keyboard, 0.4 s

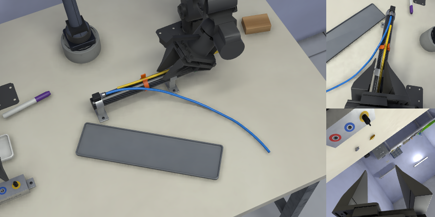R -371 978 403, 59 39 -70, 80 -42 43, 75. L -19 1019 711, -55 79 -27, -43 1 90, 25. Camera 1101, -2 86 51, 100 2 0

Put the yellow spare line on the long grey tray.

L> a4 f2 w6 i1 e1 x22
